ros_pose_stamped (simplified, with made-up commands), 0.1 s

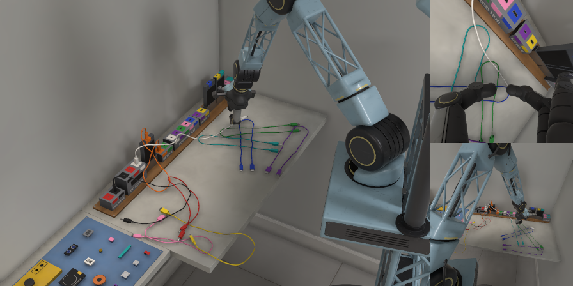R 611 -472 913, 28 -29 -92, 36 -85 38, 18, tips 0 -21 157, 30 118 163, 0 20 160, -30 125 157. Base. Camera 116 1435 2290, 22 -76 -61, -96 -27 -2
pose: {position: {x: 0.6111, y: -0.4717, z: 0.9128}, orientation: {x: 0.957, y: 0.208, z: 0.106, w: 0.175}}
gripper: {position: 0.0178}
thumb: {thumb_x: 0.0000, thumb_y: -0.0214, thumb_z: 0.1574}
index: {index_x: 0.0303, index_y: 0.1177, index_z: 0.1630}
middle: {middle_x: 0.0000, middle_y: 0.0197, middle_z: 0.1600}
ring: {ring_x: -0.0303, ring_y: 0.1247, ring_z: 0.1568}
base: {forward: 0.0000, left: 0.0000, turn_left: 0.000}

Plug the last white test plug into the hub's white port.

pose: {position: {x: 0.5960, y: -0.5281, z: 0.8961}, orientation: {x: 0.954, y: 0.271, z: 0.043, w: 0.121}}
gripper: {position: 0.0176}
thumb: {thumb_x: 0.0000, thumb_y: -0.0213, thumb_z: 0.1575}
index: {index_x: 0.0303, index_y: 0.1249, index_z: 0.1568}
middle: {middle_x: 0.0000, middle_y: 0.0193, middle_z: 0.1599}
ring: {ring_x: -0.0303, ring_y: 0.1245, ring_z: 0.1570}
base: {forward: 0.0001, left: 0.0000, turn_left: 0.000}
